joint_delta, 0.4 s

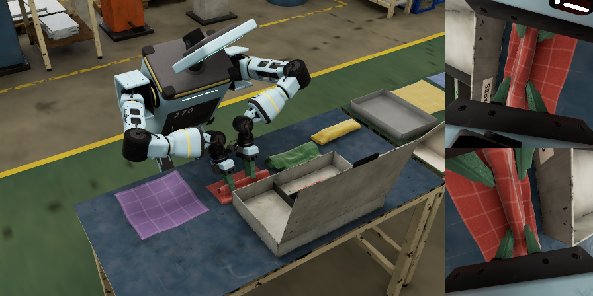R joints 124 26 -104 115 60 -72 5, 508 -56 24, 42 9 -90, 91 0 42, 24. L joints 139 20 -117 115 68 -62 11, 503 43 41, 42 -9 -90, -90 2 -43, 34. Torso joints 344. Base. Camera 1678 -792 1272, -68 41 -61, 52 85 -1

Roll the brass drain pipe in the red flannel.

R500500500500500500500491 L516506516516533486493498
